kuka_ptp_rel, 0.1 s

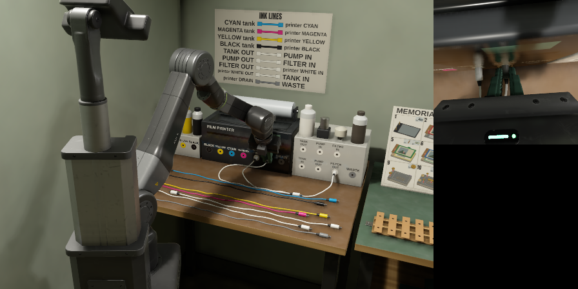R joints 37 46 71 12 34 -21, 572 -442 60, 45 -20 -87, -41 -91 0, 11. Torso joints 365. Camera -968 -224 737, 93 -1 -37, -1 -100 0

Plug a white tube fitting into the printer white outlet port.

GRIP(21.2)
